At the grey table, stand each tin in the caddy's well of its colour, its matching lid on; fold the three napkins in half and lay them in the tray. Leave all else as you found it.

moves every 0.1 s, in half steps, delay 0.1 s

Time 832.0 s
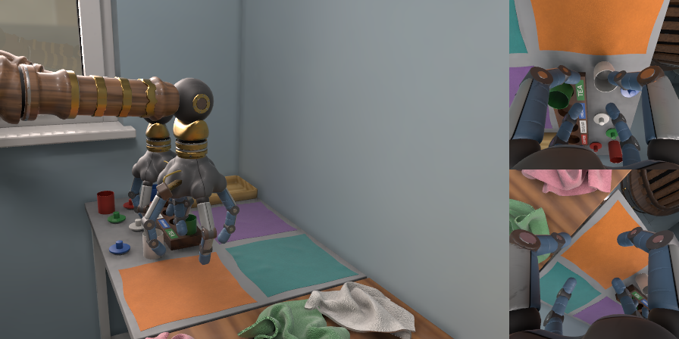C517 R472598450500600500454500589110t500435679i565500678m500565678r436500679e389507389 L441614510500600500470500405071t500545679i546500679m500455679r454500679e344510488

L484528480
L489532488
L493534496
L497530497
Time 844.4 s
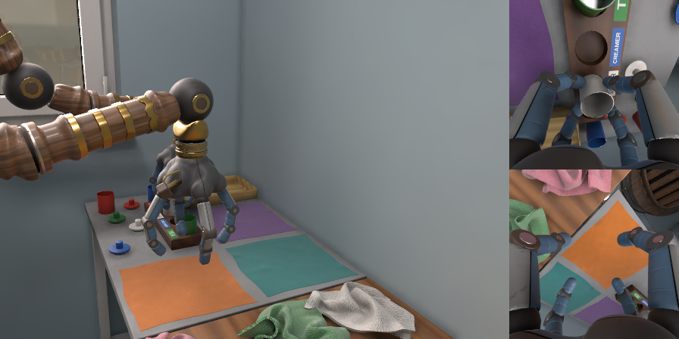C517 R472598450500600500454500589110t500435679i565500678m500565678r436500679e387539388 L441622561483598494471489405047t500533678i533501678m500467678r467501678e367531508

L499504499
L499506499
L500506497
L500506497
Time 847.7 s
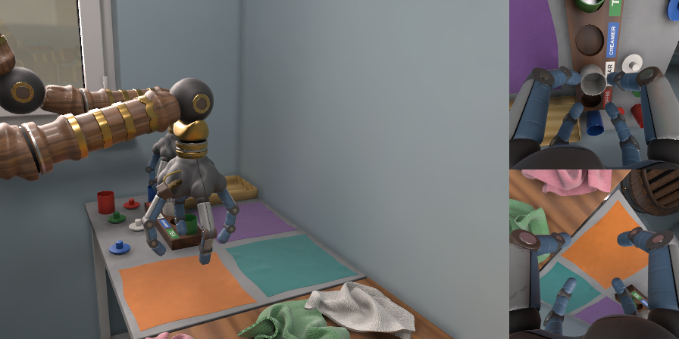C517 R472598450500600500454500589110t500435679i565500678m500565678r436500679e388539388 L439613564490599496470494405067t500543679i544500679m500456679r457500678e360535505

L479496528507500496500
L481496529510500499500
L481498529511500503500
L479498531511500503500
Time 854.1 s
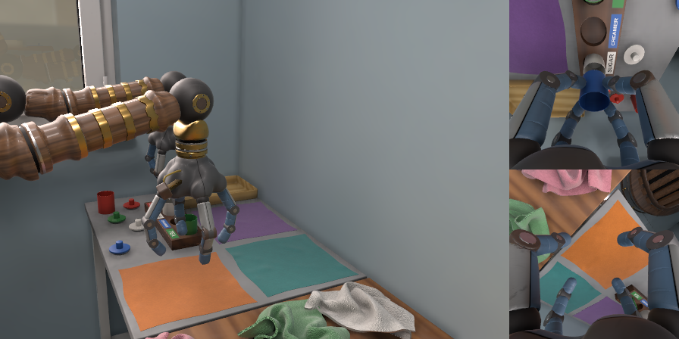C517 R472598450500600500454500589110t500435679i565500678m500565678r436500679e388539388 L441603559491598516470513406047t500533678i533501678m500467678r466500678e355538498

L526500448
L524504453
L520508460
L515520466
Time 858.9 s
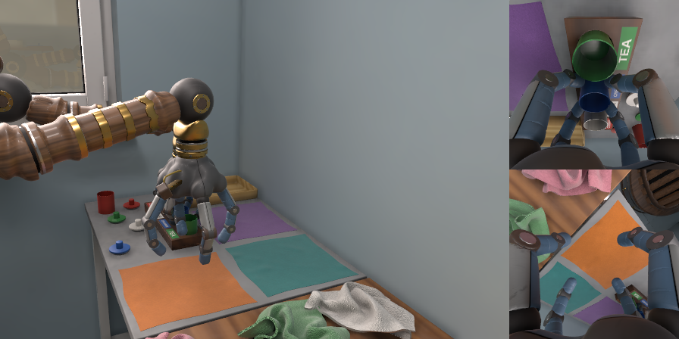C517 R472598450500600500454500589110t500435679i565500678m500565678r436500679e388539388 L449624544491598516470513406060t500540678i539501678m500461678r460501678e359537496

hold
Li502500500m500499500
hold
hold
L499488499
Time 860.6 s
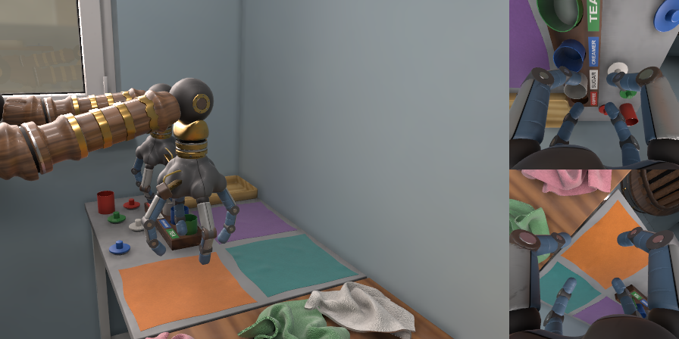C517 R472598450500600500454500589110t500435679i565500678m500565678r436500679e388539388 L431610551491598517469513406066t500543678i543500678m500457679r457500678e344541492

L450500517
L449498518503500500500
L449500518
L450500520
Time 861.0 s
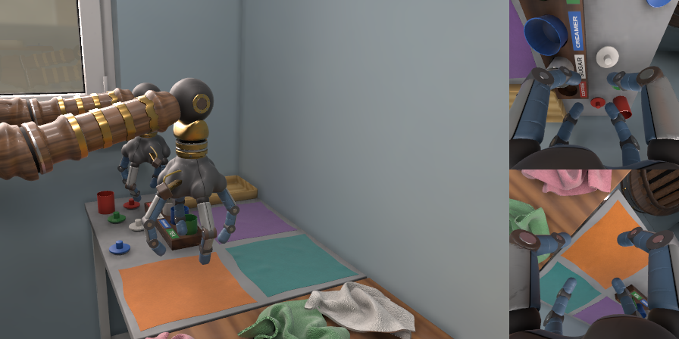C517 R472598450500600500454500589110t500435679i565500678m500565678r436500679e388539388 L420610555490598518469515406067t500543678i543500678m500456679r456500678e336543490

L451500521501500501500t500501500i501500500m500499500r499500500
L451500521503500503500
L451500521
L451502521503500500500
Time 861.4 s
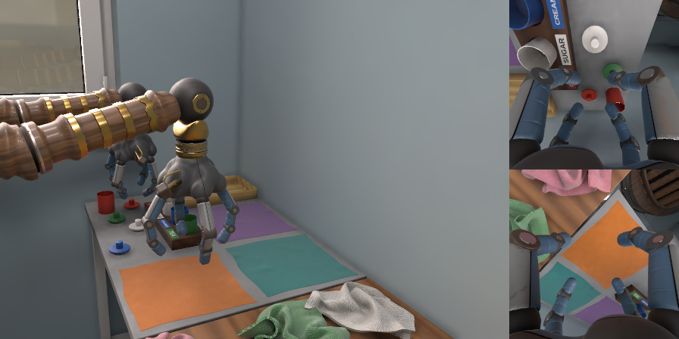C517 R472598450500600500454500589110t500435679i565500678m500565678r436500679e388539388 L409611560489598519469515406069t500544678i544500678m500456679r456500679e330544488

L451500521503500500500
L453500523
L453502523501500501500
L455502523
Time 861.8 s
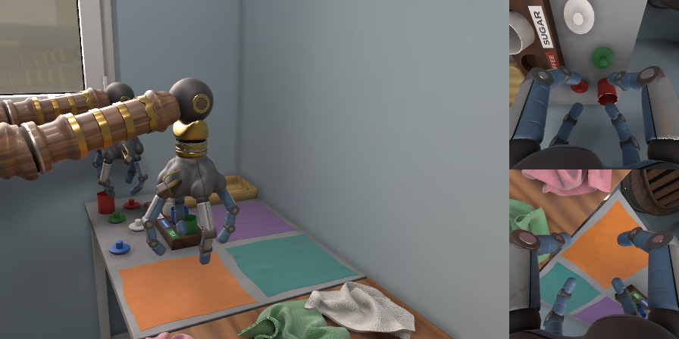C517 R472598450500600500454500589110t500435679i565500678m500565678r436500679e388539388 L400611565490597520469516406069t500544678i544500678m500456679r456500679e325544486

L457504524503500500500
L455512526
L455518526501498501500
L465526522
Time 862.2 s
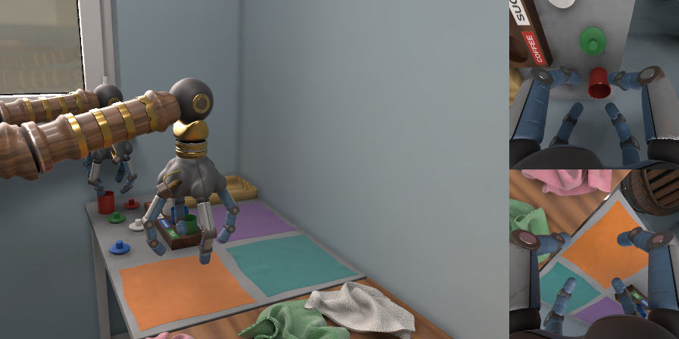C517 R472598450500600500454500589110t500435679i565500678m500565678r436500679e388539388 L389614572489597521469517406069t500544678i544500678m500456679r456500679e321544485

L477532516
L487536510
L494536503
L497530500
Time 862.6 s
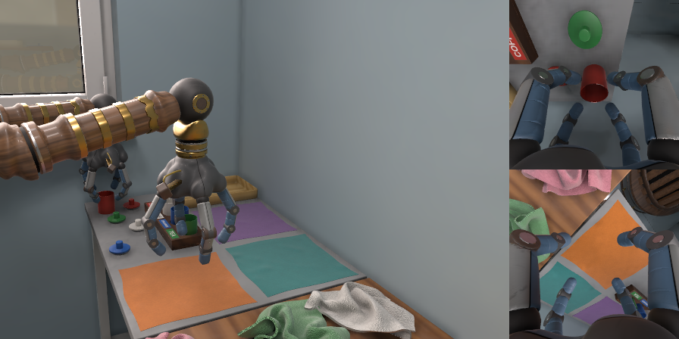C517 R472598450500600500454500589110t500435679i565500678m500565678r436500679e388539388 L385622575488597521469517406069t500544678i544500678m500456679r456500679e321544485

L499520499
L499510499
hold
hold
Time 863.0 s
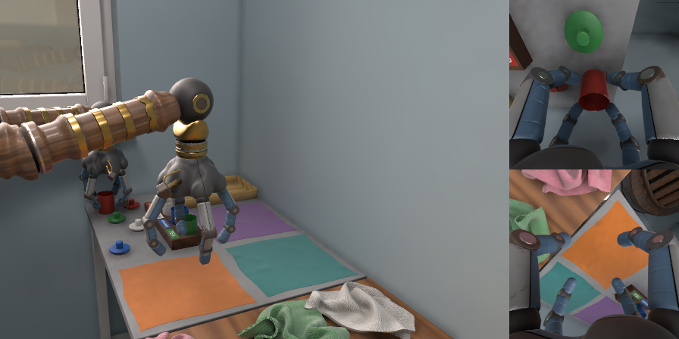C517 R472598450500600500454500589110t500435679i565500678m500565678r436500679e388539388 L385626575489597521469517406069t500544678i544500678m500456679r456500679e322544485

hold
Lt500496500i495500500m500505500r505500500
Lt500490500i490500500m500511500r510500500
Lt500489500i489500500m500511500r511500500
Lt500489500i489500500m500512500r512500500
Lt500499500i498500499m500502499r502500499
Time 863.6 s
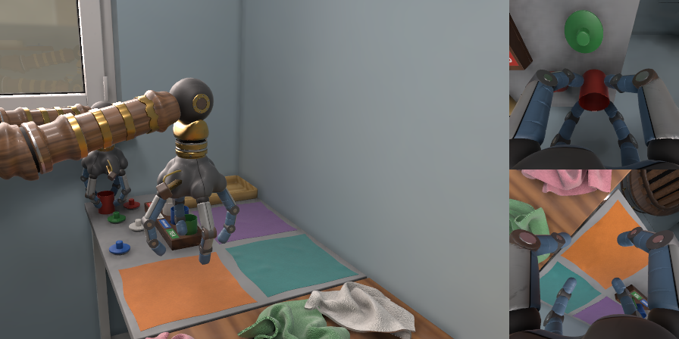C517 R472598450500600500454500589110t500435679i565500678m500565678r436500679e388539388 L385626575489597521469517406050t500534679i535500679m500465679r465500679e322544485

Lt500498498i495500497m500506497r505500497
Lt500495496i491500495m500511494r509500495
Lt500493497i490500496r510500496
hold
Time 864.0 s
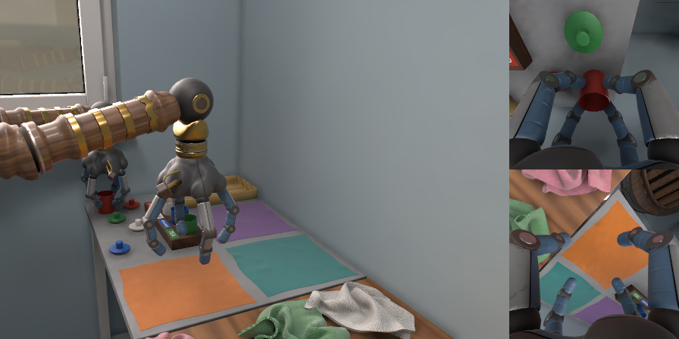C517 R472598450500600500454500589110t500435679i565500678m500565678r436500679e388539388 L385626575489597521469517406047t500534678i534500678m500467678r466500678e322544485

hold
L500486497
L500474494
L503466492
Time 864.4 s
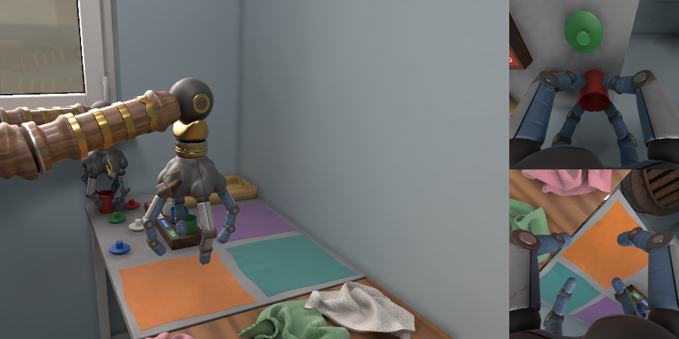C517 R472598450500600500454500589110t500435679i565500678m500565678r436500679e388539388 L386624575489597521469517406047t500534678i534500678m500467678r467500678e321544485

L506460489
L519460488
L532464487
L546472490
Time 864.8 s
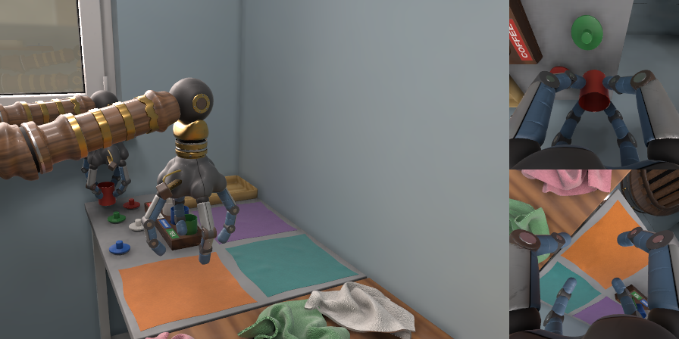C517 R472598450500600500454500589110t500435679i565500678m500565678r436500679e388539388 L389616573489597522469517406047t500534678i534500678m500467678r467500678e322544485

L554480493
L553488494
L551494499
L551498499
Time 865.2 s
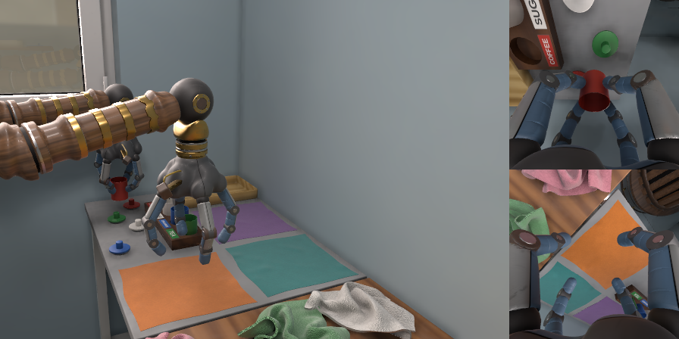C517 R472598450500600500454500589110t500435679i565500678m500565678r436500679e388539388 L400612572488597521469517406047t500534678i534500678m500467678r467500678e330543489

L552496500
L552496503
L554498504499502499500
L555498506i491501496m501509497
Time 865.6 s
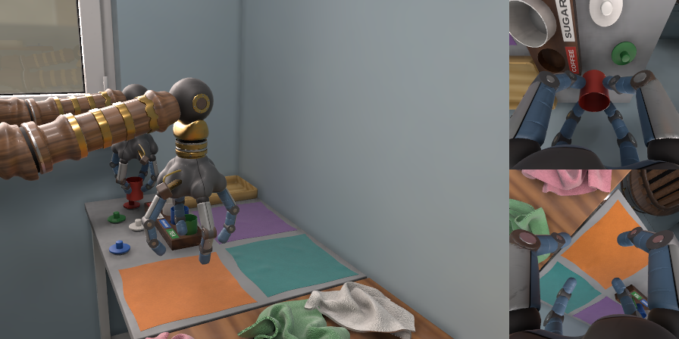C517 R472598450500600500454500589110t500435679i565500678m500565678r436500679e388539388 L412612573488597521469517406047t500534678i534500678m500467678r467500678e339542494

L554496507
L552496506
L548498504
L542506504
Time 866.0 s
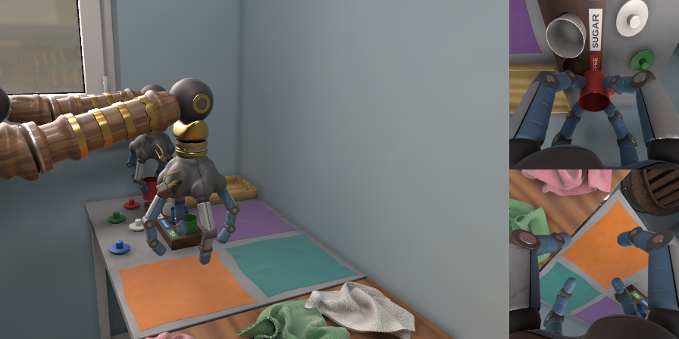C517 R472598450500600500454500589110t500435679i565500678m500565678r436500679e388539388 L425613575489597521469516406047t500534678i534501678m500467678r467500678e349539499

L537514504
L525514504
L516510502
L507504499
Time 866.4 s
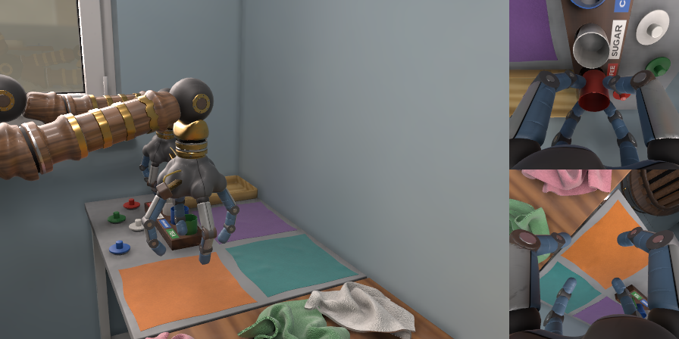C517 R472598450500600500454500589110t500435679i565500678m500565678r436500679e388539388 L432616576489597521469516406047t500534678i534501678m500467678r467500678e355537501

hold
hold
hold
L499500499
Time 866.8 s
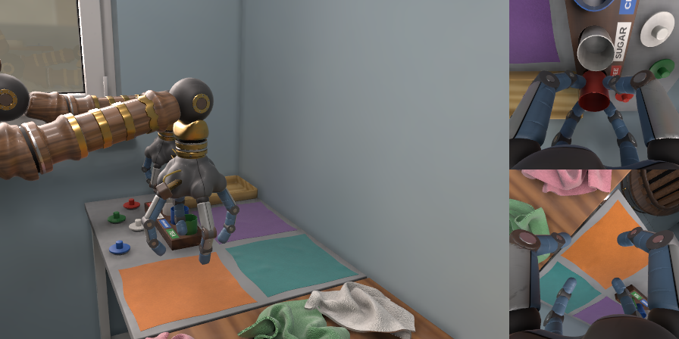C517 R472598450500600500454500589110t500435679i565500678m500565678r436500679e388539388 L433616576489597521469517406047t500534678i534501678m500467678r467500678e355537501

L499504499
L499504499
L497502497
L497502497
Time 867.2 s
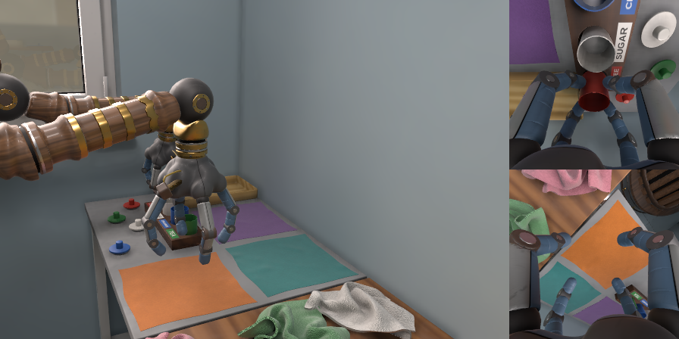C517 R472598450500600500454500589110t500435679i565500678m500565678r436500679e388539388 L433617576489597521469517407047t500534678i534501678m500467678r467500678e355537501

Lt500493497i491499497m499509497r508500497
L499500499
L499502499
hold
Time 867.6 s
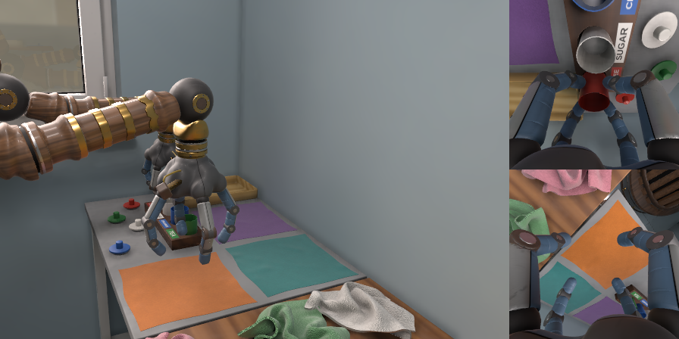C517 R472598450500600500454500589110t500435679i565500678m500565678r436500679e388539388 L433618576489597521469517406047t500534678i534500678m499467678r467500678e355537501

L499500499
L499502499
hold
L500500497
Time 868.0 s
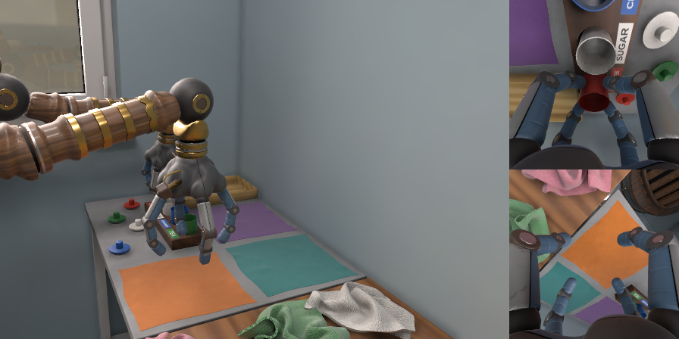C517 R472598450500600500454500589110t500435679i565500678m500565678r436500679e388539388 L433619576489597521469516406047t500534678i534500678m499467678r467500678e355537502

Li491501496m500509496
hold
hold
L497502497
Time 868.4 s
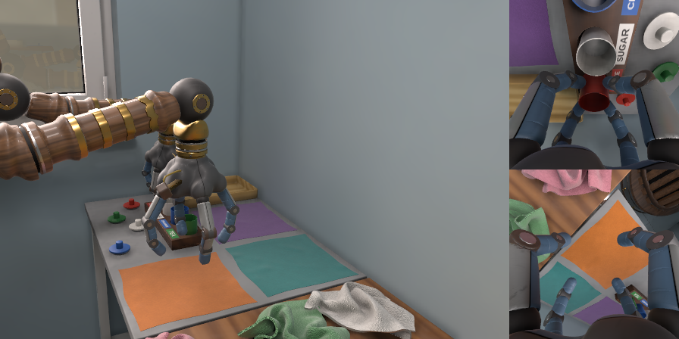C517 R472598450500600500454500589110t500435679i565500678m500565678r436500679e388539388 L433620576489597521469517406047t500534678i534500678m499467678r467500678e355537502

L497506497
L499508499
L499510499
L499510499
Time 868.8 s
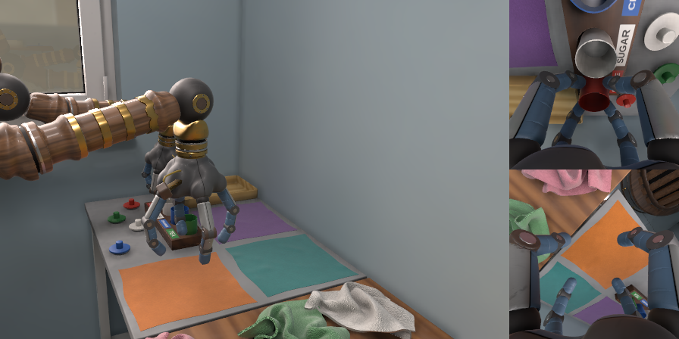C517 R472598450500600500454500589110t500435679i565500678m500565678r436500679e388539388 L433622576489597521469517406047t500534678i533500678m499467678r467500678e356537502

L499508499
L499504499
L497502497
hold
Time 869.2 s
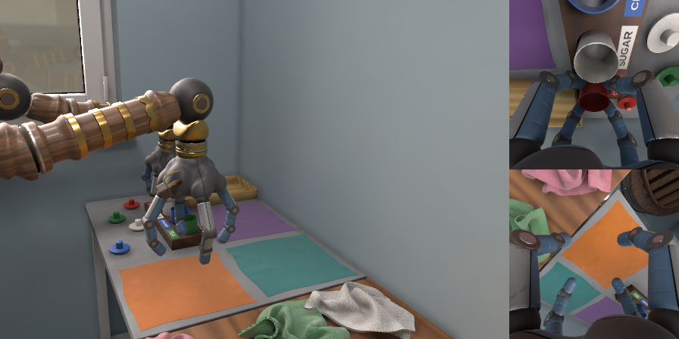C517 R472598450500600500454500589110t500435679i565500678m500565678r436500679e388539388 L433624576489597521469517406047t500534678i533500678m499467678r467500678e356537502

hold
hold
Lt500495498i493501498m501507498r506500498
Lt500498499i498500499m500502499r502500499
Lt500501500i501500500m500499500r499500500
